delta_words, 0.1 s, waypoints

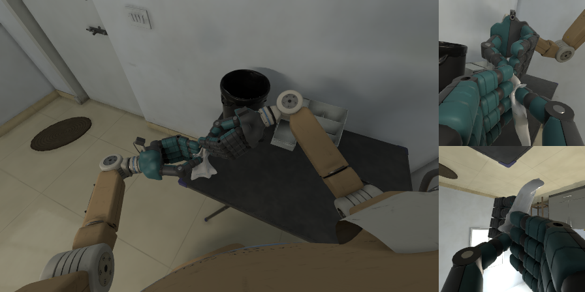R -26 505 374, -88 43 -21, 23 0 -97, 0, tips 0 -13 180, 43 7 184, 14 7 184, -14 7 184, -43 7 184. L -86 551 355, 99 -5 14, 13 -15 -98, 1, tips 0 19 181, 43 -8 185, 14 -8 185, -14 -8 185, -43 -8 185. Camera 1488, 0 81 59, 100 0 0

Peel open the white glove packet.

R right 1 up 1 tipaway 0 open 1t500527485i500487494m500487494r500487494l500487494 L left 1 down 1 tipaway 0 close 1t500491497i500505498m500505498r500505498l500505498
